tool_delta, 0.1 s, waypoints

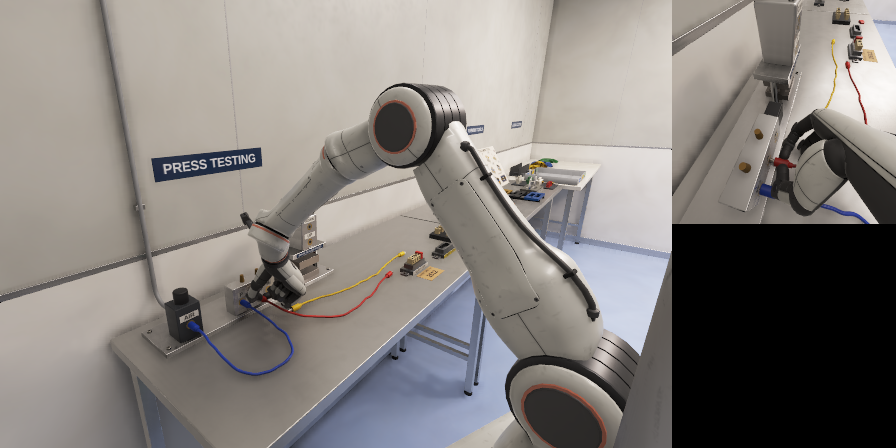R -207 494 858, -55 83 10, 64 34 69, 0, tips 25 51 154, 30 80 157, 9 65 88, -14 61 79, -32 59 72. Base. Camera 529, 0 30 95, 100 1 0

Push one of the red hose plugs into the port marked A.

R501498501500500499499t504521490i500481489m500500500r500500500l501500500 B500500500
